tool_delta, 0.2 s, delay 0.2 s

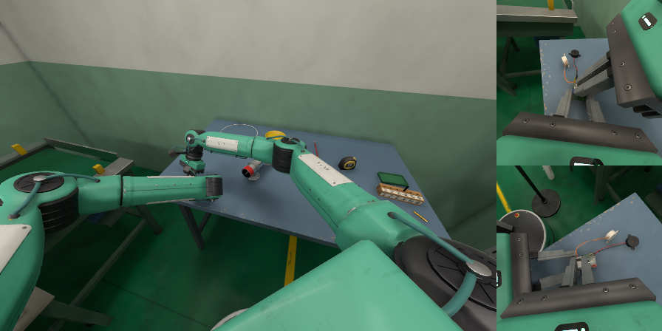R -264 545 495, -28 88 -38, -78 2 63, 9. L -252 562 483, -62 61 50, 63 0 78, 29. Camera 578, 0 66 75, 100 0 0

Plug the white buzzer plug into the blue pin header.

R498500504500500500497 L500500500500500500493
